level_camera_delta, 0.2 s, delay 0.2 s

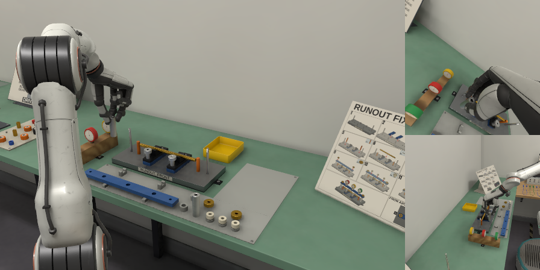R -304 487 1194, -1 100 0, 49 1 87, 12, tips 21 49 176, 34 81 178, 9 84 178, -14 58 81, -31 59 73. Base. Camera 651, 0 42 91, 100 0 0

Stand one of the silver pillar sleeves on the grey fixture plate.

R539490557500500500488t501511497i499494498m500493497r499502499l500501499 B500500500
